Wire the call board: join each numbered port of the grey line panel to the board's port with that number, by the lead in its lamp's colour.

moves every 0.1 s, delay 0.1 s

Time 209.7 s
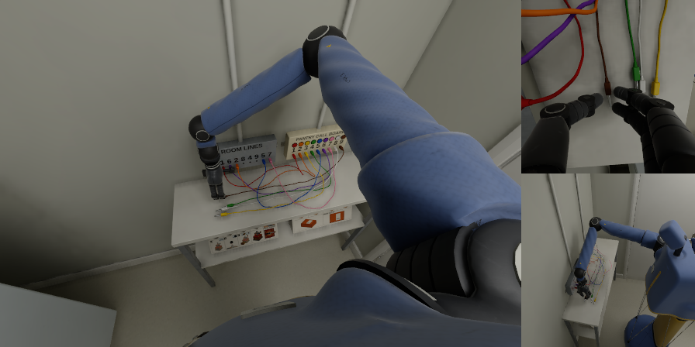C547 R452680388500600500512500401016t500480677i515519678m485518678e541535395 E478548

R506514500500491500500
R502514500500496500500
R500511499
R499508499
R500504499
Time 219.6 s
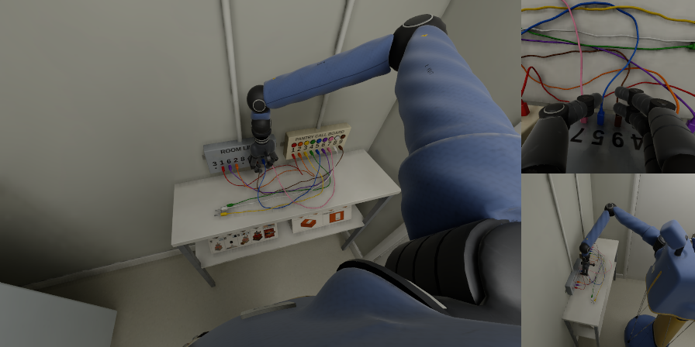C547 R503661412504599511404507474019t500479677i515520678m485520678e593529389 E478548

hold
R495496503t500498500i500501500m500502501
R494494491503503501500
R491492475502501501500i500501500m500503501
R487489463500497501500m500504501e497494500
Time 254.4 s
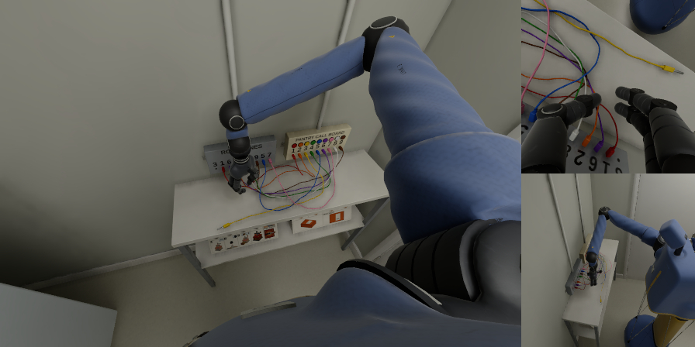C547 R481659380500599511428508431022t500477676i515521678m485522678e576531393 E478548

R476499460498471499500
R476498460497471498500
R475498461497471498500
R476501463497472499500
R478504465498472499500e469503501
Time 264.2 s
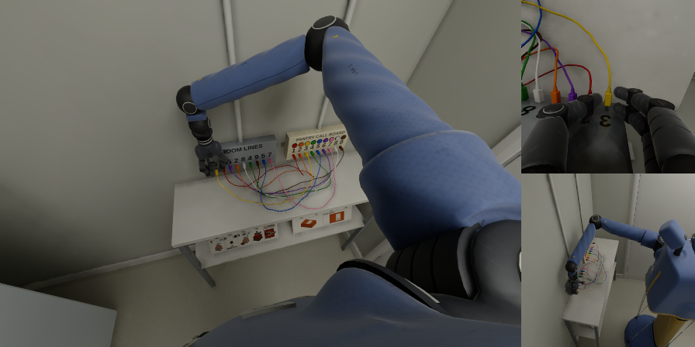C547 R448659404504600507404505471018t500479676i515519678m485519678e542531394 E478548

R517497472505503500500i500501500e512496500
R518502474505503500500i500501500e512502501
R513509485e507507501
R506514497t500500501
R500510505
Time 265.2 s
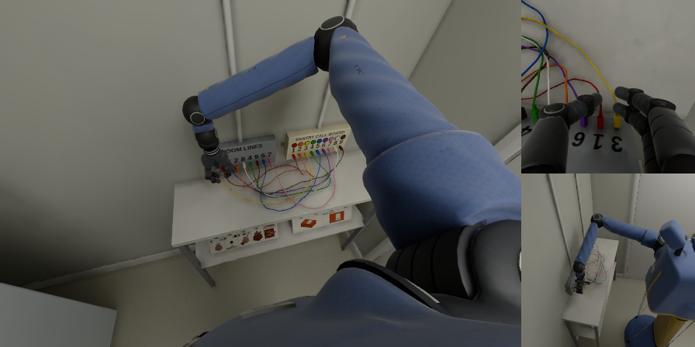C547 R455662398504599513403507475018t500479677i515520678m485519678e546531396 E478548

R496498513
R496497512
R496497512m500502501
R496497512
hold
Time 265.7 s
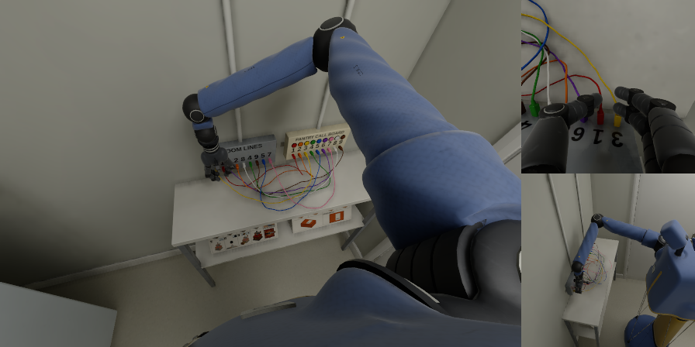C547 R454661401504599512404507473018t500479677i515520678m485519678e546531396 E478548

hold
R499495502t500492500i500508500m500512501
R502491492t500483500i500517500m500523501
R507485478t500481500i500519500m500530500e508489499
R512479467502502502500m500528499e513485498
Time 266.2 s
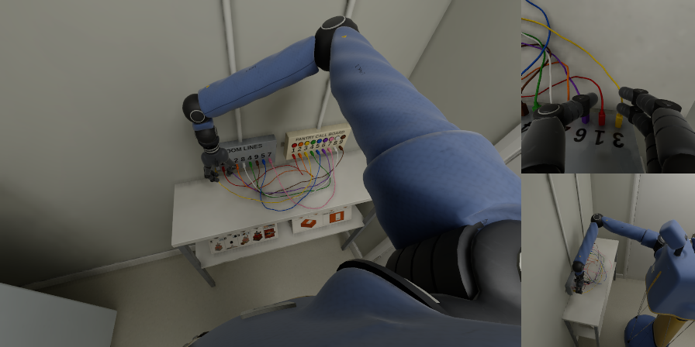C547 R455660397504599513404507475041t500467677i515531678m485531678e547531395 E478548

R521474459502501503500m500509499
R528472458502500503500m500496500
R530470461501500503500m500491500
R529473464501500503500e533483495
R524477472501500503500m500497500e526476493
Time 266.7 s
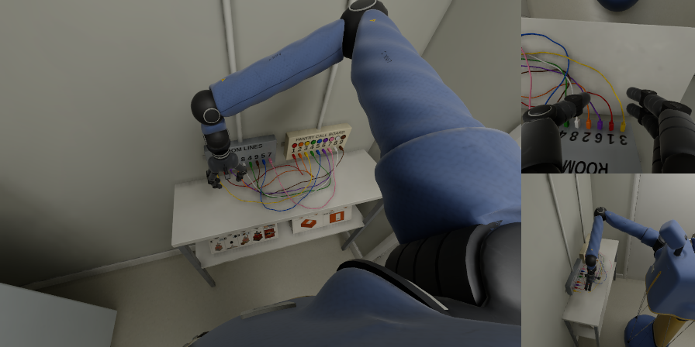C547 R467647378498599516403502476061t500458677i515540678m485543678e560522394 E478548

R517483479e516472493
R508491488499500500500e508482495
R502496495
hold
hold
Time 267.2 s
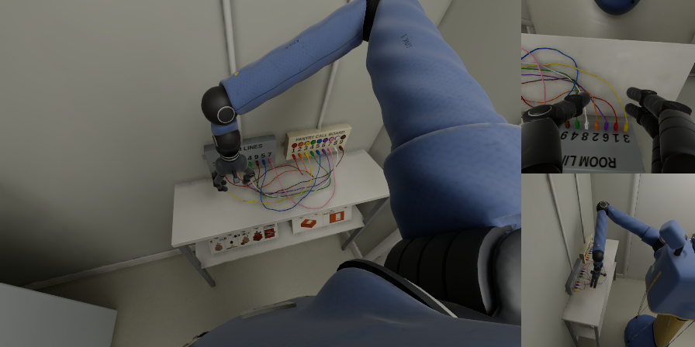C547 R474641370496598517403500476060t500458677i515540678m485541678e566512391 E478548

hold
hold
hold
hold
hold
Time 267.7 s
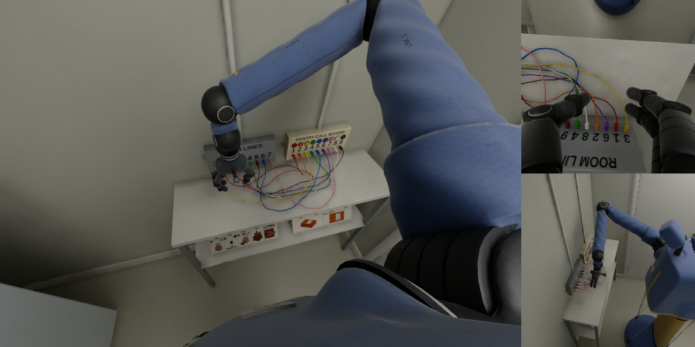C547 R474641370496599517403500476060t500458677i515540678m485541678e566512391 E478548

hold
hold
hold
hold
hold
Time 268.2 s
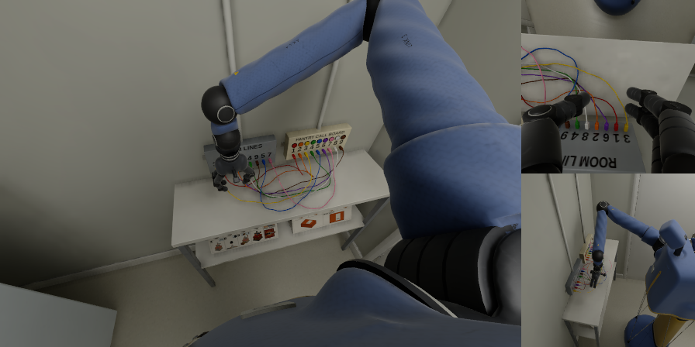C547 R474641370496599516403500476060t500458677i515540678m485541678e566512391 E478548

done
